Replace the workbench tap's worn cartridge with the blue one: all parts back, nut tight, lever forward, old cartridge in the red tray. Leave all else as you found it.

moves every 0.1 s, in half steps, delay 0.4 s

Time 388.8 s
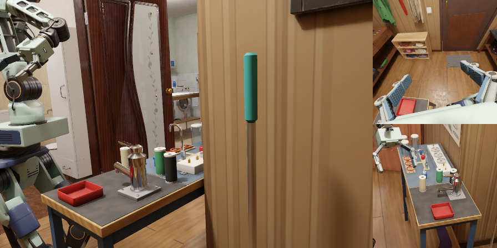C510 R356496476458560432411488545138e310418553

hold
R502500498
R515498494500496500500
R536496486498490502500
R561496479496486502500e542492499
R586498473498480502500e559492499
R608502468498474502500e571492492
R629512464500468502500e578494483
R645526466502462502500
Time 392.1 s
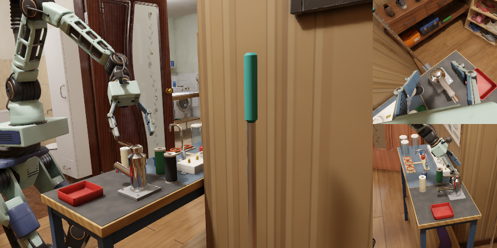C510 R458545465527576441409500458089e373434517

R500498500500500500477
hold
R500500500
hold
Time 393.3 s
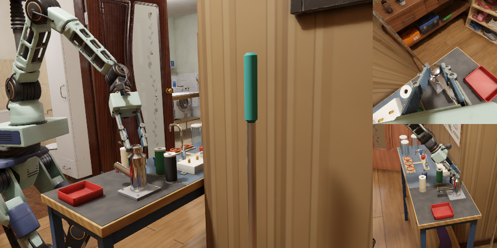C510 R458550465527576441409500458039e375436517

R500498498
hold
R498498498
R488490481
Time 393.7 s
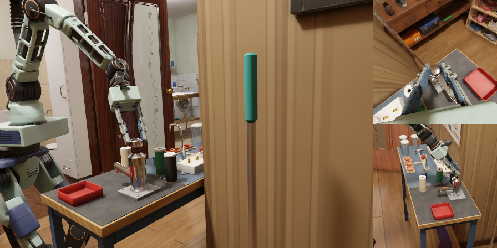C510 R458547465527576441409500458039e374435517

R478486459
R465508436e481502472
R457534417
R456548410
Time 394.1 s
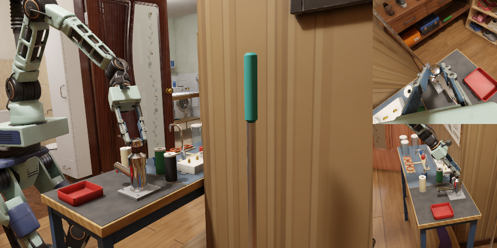C510 R458547464527576441409500458039e374435517

R457550417498500500500
R460560423
R469572438
R479584457e516552447
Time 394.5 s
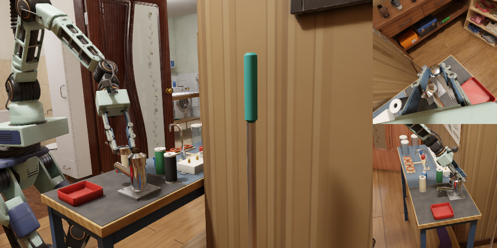C510 R449551447527576442409500458039e370437510

R490590479
R497588492
R502576500
R502554502
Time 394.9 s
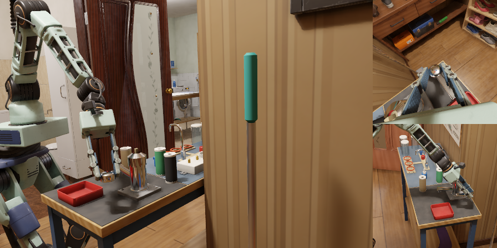C510 R442567433527576441409500458039e373446500

R500532502
R500516502
hold
hold
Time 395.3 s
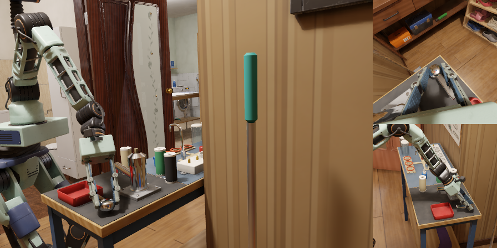C510 R442584432527576441409500458039e377457492

R500504502500500500514
hold
hold
hold
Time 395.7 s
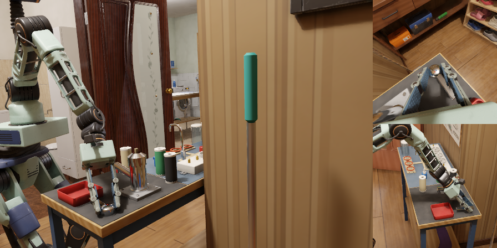C510 R442585432527576441409500458039e378458491

hold
hold
R500484500
R500458500
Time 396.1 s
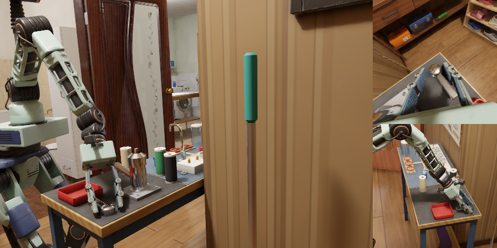C510 R442586432527576441409500458053e378458491

R500432500
R500414502
R505406513500498500504e475438547
R511410529e475444547
R521418547502500500508
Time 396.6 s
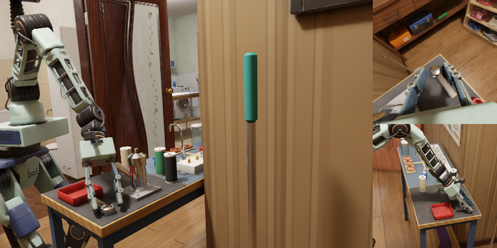C510 R442580432527576441409500458053e376452495

R529434564
R536448574500500502508
R539454581
R539460583500500500509
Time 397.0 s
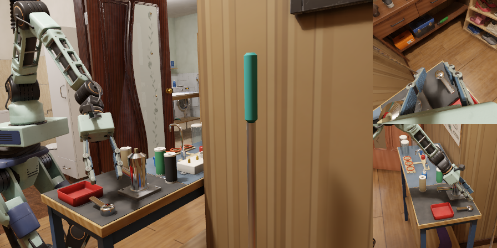C510 R443560436528575441410501457058e370439506

R539460583
R532476570502500500504
R523504549
R513520526
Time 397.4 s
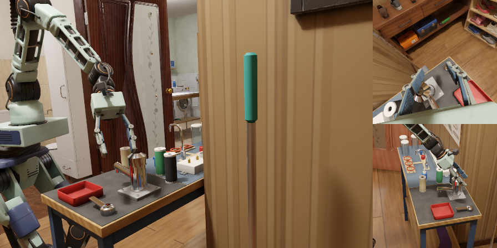C510 R451548453528576441410500457072e370434516

R507514509500498500500
R502502502
hold
R500500500
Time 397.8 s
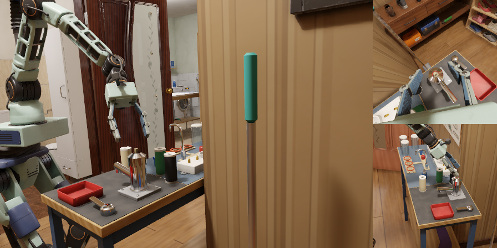C510 R457545466528576442410500457080e373433520

R500516496500500500494
R503544490e523524478
R505560489500500502490
R503558490
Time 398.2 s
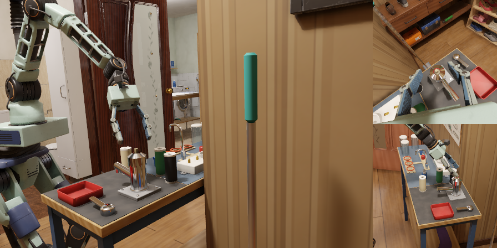C510 R457546467529576442410500456080e373433520

R502538496
R500516498
hold
hold
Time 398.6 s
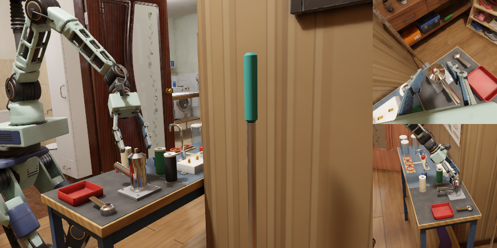C510 R458554465528576442410500457069e377438516

R500500500500500500477
hold
hold
hold
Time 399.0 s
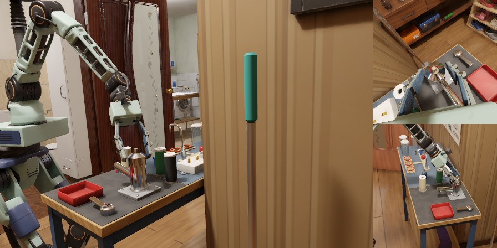C510 R458559465528576442410500456069e380440515

hold
hold
hold
hold
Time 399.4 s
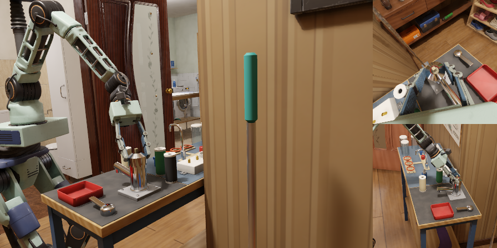C510 R458559465528576442410499457057e380440515

R500488500
R500476500
R500462500
R498456498
R498450498
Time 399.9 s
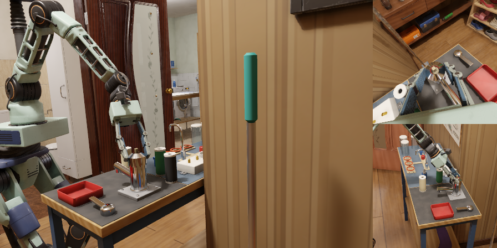C510 R458559465528576442410500456057e380440515

R500452500
R502468500
R500490500
hold
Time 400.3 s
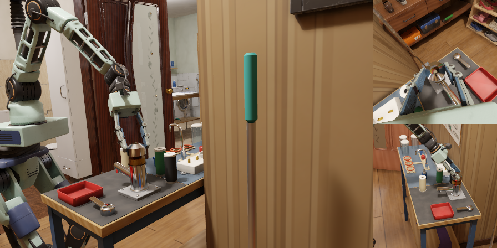C510 R458549464528576442410500456057e374435517

hold
R483488512500504500500
R463480528500506500500
R441496546500506500500
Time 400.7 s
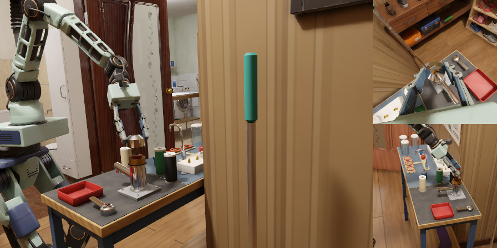C510 R458545464528576442410500456057e372434518

R425524554500508500500
R419536559500508500500
R417536561502508502500
R419536559502508502500e486488517
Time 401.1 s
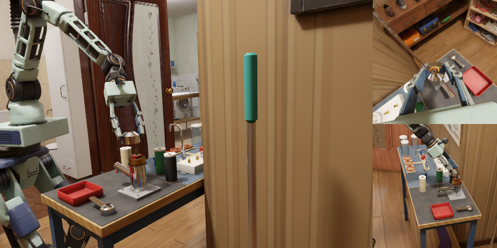C510 R450543470526576441409500459057e368430523

R421542558502508502500
R430554550500508502500
R441570544500508502500
R463584528502508500500
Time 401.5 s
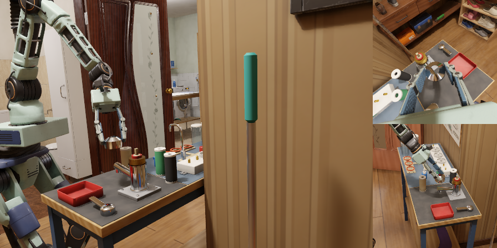C510 R432551483523576439407500464057e364426529

R482592514502506500500
R493586505500506502500
R498572502500504500500
R500554502
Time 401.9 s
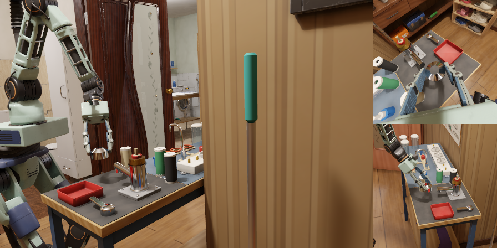C510 R419565492519576438405500470057e372430528

R500532500
R500514500
hold
hold
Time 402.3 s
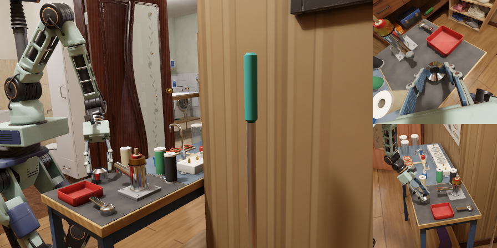C510 R418581493517576438404499473057e387443522

R500500500500500500513
hold
hold
hold
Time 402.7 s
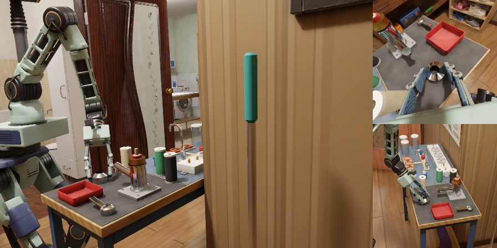C510 R418583493517576438404499473057e388444521

R500486500
R500462500
R502436498500498500500e444448516
R505418494500494500500
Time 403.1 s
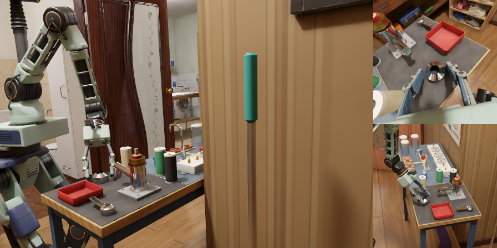C510 R418583493517576438404499473070e388444521

R520418484500492500497
R544426469500492500500
R563444457500492500494
R570458452500494500500
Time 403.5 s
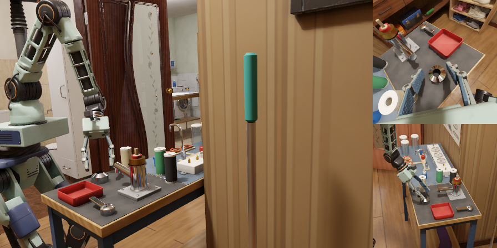C510 R418573493518576438404499471070e381438523

R574462450500494500500
R574464448500492500500
R572466448498492500494
R576466448498492498500
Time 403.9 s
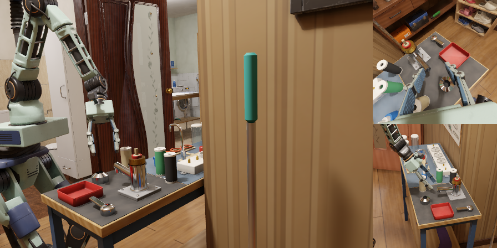C510 R431557484522577440406500465064e369429527

R570468452498492498500
R557472458498492500500e509514473
R541480472
R520492486500498498500
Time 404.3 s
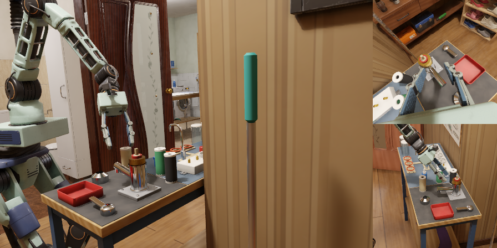C510 R448550473525577441408500460058e371431523

hold
hold
hold
R503524494500500500489
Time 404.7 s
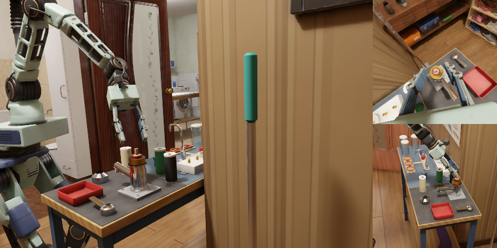C510 R457546467527576442410499457058e372433519

R505546489500500500484
R507550489
R504540496
R500522498
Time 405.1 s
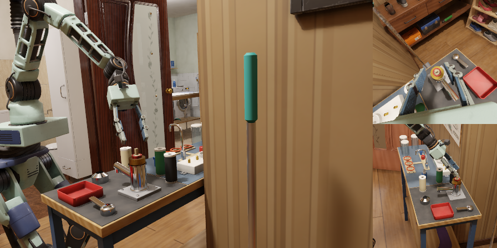C510 R457548466528576442410500457057e374434518

hold
R500500500
R500500500500500500478
hold
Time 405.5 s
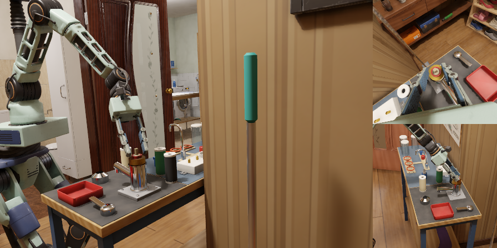C510 R458556465528576442410500457042e378439516

hold
hold
hold
hold
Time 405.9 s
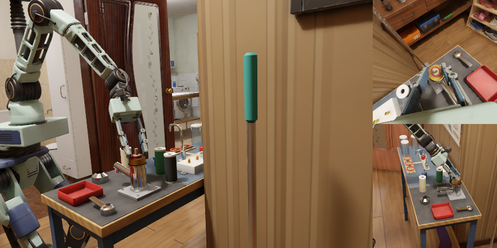C510 R458556465528576442410500457033e378439516

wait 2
R500488500
R500472500
R498456500
R498452500
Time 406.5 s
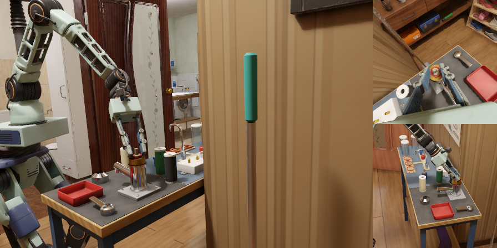C510 R458556465528576442410500457031e378439516

R500468500
hold
hold
hold
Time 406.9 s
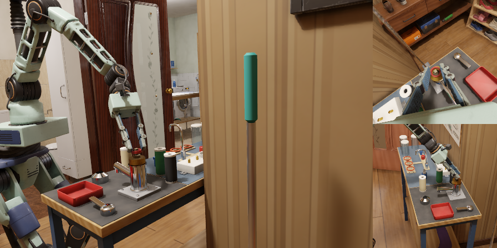C510 R458549465528576442410500457031e374435518

R495504530500498500500
R491510561500496500500
R488512585498496500500
R487516595500496500500
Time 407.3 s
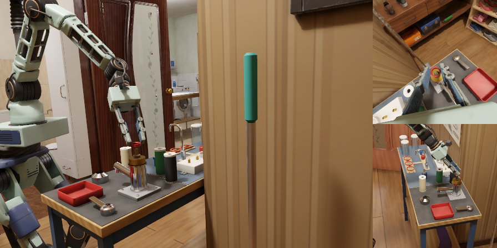C510 R458547465528576442410500457031e374435518

R485516599500496500500
R485516599502494500500e501494526
R485516599502494502500
R485518599502496502500
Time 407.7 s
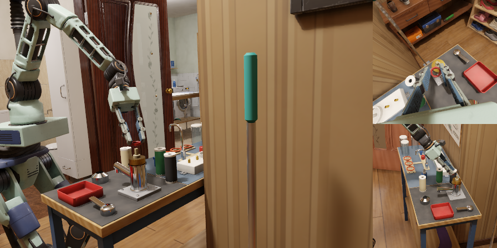C510 R456549479530576442411500454031e374432525

R487518601500496500500
R487518599500494500500
R485520595502494500500
R486528591502494500500
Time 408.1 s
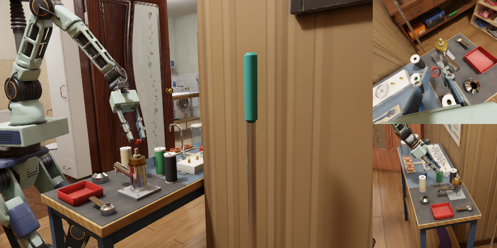C510 R452552500532576444413500451031e375431532

R489544583502494500500
R490562567500494502500
R496578540500494500500e564550507
R500584516502494500500e563556497
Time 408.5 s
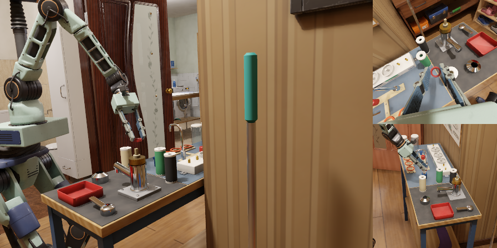C510 R448556522535576445415500447031e379432539

R500576504502494500500e553552496
R500562502
R500546500
R500528500
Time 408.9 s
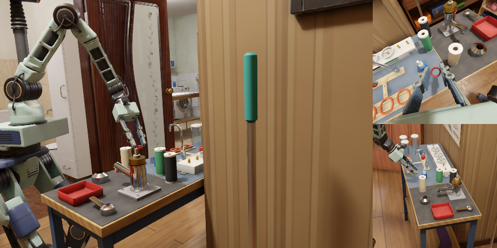C510 R447569534536576446417500444031e389439542

R500512500
hold
hold
hold
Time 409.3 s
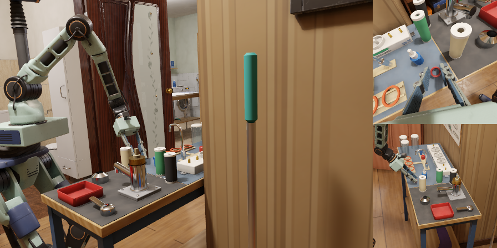C510 R447584534537576447418500442031e399450541

R500500500500500500513
hold
hold
hold
R500488500507512493500
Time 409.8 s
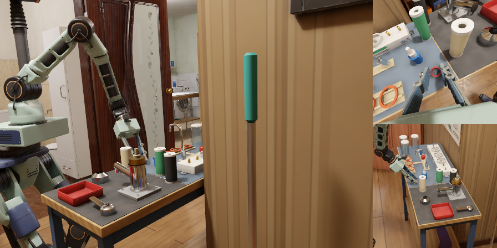C510 R447584534538576447419500442031e399450541

R498466500522534480500
R498452496534556468500
R501452488541570460500
R505458476545578459503
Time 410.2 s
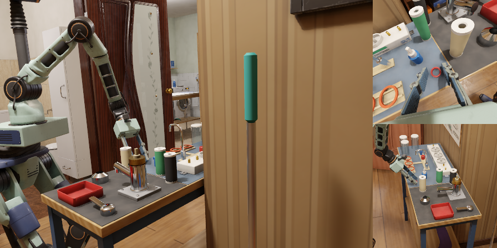C510 R447584534537576448418501443044e399450541

R504466464545580461500
R507470456542584463503e460476461
R508474451540586462500
R508478449540584464500
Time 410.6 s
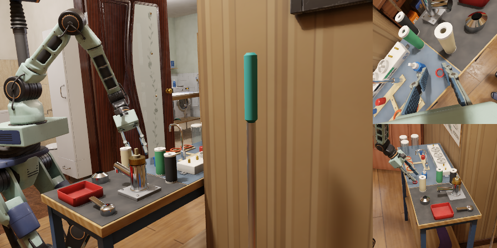C510 R447576533535580451406529480044e392442537

R508478447540586466500
R508478447538588468505
R508478449536588470500
R506476448533590472500e477496471
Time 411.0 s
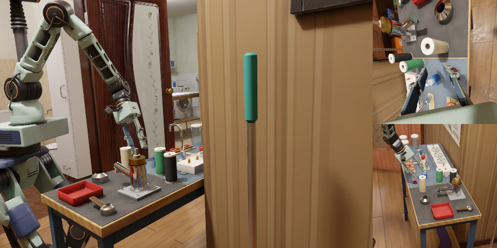C510 R448568523529586458435550557048e381436528

R506478448533590474500
R508480447533592476505
R508478447531592477500
R506478448529592477500
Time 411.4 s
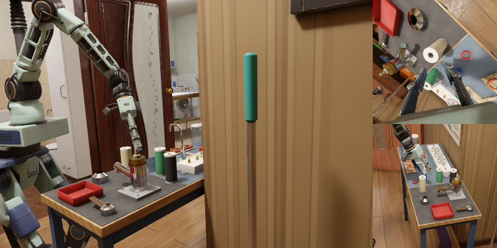C510 R451563511524591466500535594053e375434522

R508476449529594479500
R508478449526594483505e496508477
R508478449526596485500e500510478
R508478449524598485500e504512482
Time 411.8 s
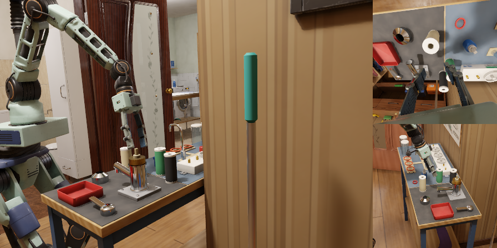C510 R452558500519595473568507573058e372434518

R508478449522596486500
R508478449521598490505
R508476447519598492500
R508478449517598492500
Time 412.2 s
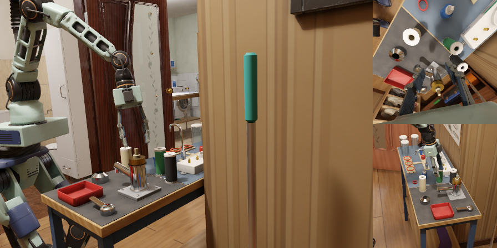C510 R454553489514597481599488508063e372436513

R508478449517598494500e520522484
R508478451516598498504e524530483
R508482451514598500500e528534485
R506496462512598501500e532536487
